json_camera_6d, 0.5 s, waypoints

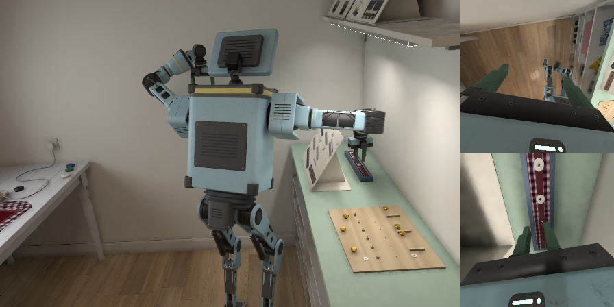R 661 31 1868, 10 92 37, 99 -12 4, 27. L -150 -368 2070, 10 92 38, 91 8 -41, 110. Base. Camera 1670, -10 -92 -37
{"right": {"position": [0.661, 0.031, 1.868], "rotation": [-0.083, -0.366, 0.927, 0.992, -0.123, 0.041], "gripper": 0.027}, "left": {"position": [-0.150, -0.368, 2.070], "rotation": [0.407, -0.384, 0.829, 0.908, 0.076, -0.411], "gripper": 0.110}, "base": [0.000, 0.000, 0.000]}

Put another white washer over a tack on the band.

{"right": {"position": [0.661, 0.031, 1.868], "rotation": [-0.082, -0.367, 0.927, 0.992, -0.122, 0.040], "gripper": 0.027}, "left": {"position": [-0.151, -0.368, 2.070], "rotation": [0.407, -0.384, 0.829, 0.908, 0.076, -0.411], "gripper": 0.110}, "base": [-0.009, -0.008, -0.113]}
